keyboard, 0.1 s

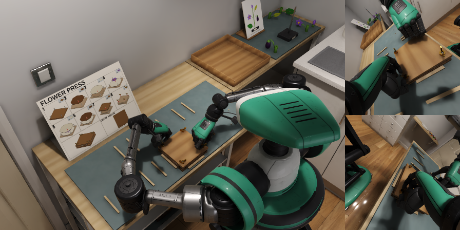R 134 1123 909, 1 100 0, -72 1 -69, 7, tips 17 31 107, 18 63 108, 6 43 74, -10 40 66, -21 39 60. L -52 1112 915, -1 100 -3, -74 -3 -67, 9, tips 17 -30 106, 18 -64 108, 6 -43 74, -10 -40 66, -21 -39 59. Base. Camera 1173, 0 71 70, 100 0 0

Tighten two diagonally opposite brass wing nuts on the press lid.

R> e10 x1 L> s1 q9 x1 ring -1 0 0
